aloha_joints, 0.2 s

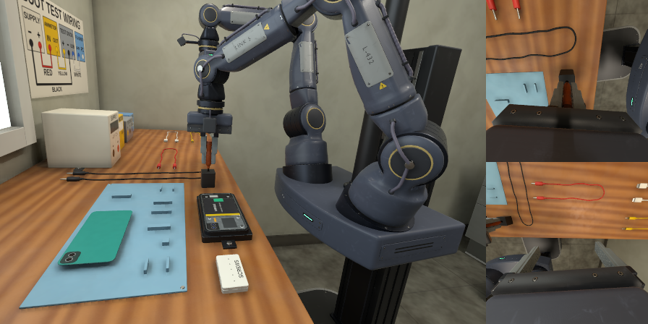R joints -5 -1 -13 91 -20 88 -8, 362 -361 1069, 0 0 -100, 0 -100 0, 110. L joints -50 47 -10 87 -9 61 124, 405 -97 896, 0 0 -100, -97 23 0, 14. Torso joints 437. Camera 550 571 1085, -33 -90 -27, -94 32 7
[-0.871, 0.812, -0.174, 1.515, -0.151, 1.064, 2.162, 0.13, -0.089, -0.025, -0.229, 1.584, -0.353, 1.534, -0.135, 1.00, 0.437]

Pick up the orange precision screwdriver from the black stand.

[-0.889, 0.754, -0.189, 1.497, -0.142, 1.142, 2.190, 0.00, -0.090, -0.025, -0.229, 1.584, -0.353, 1.534, -0.135, 1.00, 0.437]
